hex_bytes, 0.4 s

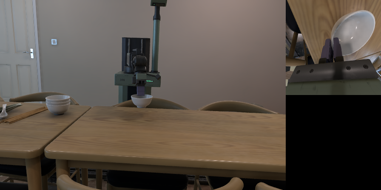R -5 223 1132, 4 94 -35, 12 -35 -93, 6. Camera 322, 1 20 98, 100 -3 0

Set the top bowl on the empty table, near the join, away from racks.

80277B96D816800800FD0
